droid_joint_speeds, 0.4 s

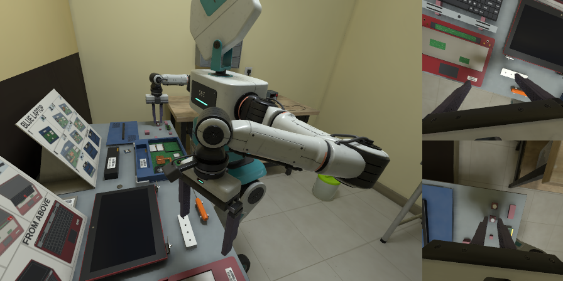R joints 100 125 -99 134 -95 94 -71, 187 -480 35, -1 0 -100, -98 17 1, 27. L joints 101 87 -89 118 -83 101 -132, 347 412 117, 0 0 -100, 28 -96 0, 128. Torso joints 285. Base. Camera 526 684 512, -49 -75 -45, -86 50 9

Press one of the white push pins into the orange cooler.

[-0.03, 0.01, -0.08, 0.00, -0.07, -0.10, -0.01, 1.00, 0.00, 0.00, 0.00, 0.00, 0.00, 0.00, 0.00, 0.00, 0.000, 0.000, 0.000, 0.000]
